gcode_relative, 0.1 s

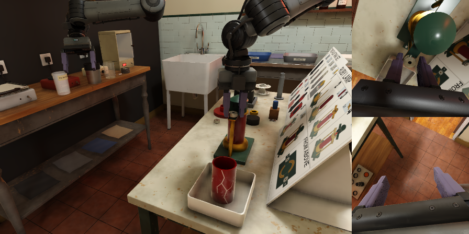R 455 -475 251, 44 37 -82, 64 -77 0, 94. L 466 145 164, 0 0 -100, -38 92 0, 32. Base. Camera 1062 279 415, -80 -44 -40, -46 89 -4

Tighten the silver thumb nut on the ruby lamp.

T2 G91 G1 X-0.4 Y0.4 Z0.1 A0.0 B0.0 C0.4 S16.9
